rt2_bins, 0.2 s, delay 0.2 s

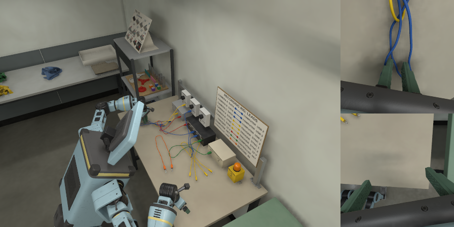R 385 -372 148, 33 9 -94, 26 -97 0, 110. L 508 496 27, 4 -5 -100, -81 -59 0, 18. Base. Camera 91 -966 1310, 32 71 -63, 90 -44 -4

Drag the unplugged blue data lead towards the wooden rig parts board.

0 128 128 128 128 128 128 0 131 118 148 128 128 128 212 128 128 128
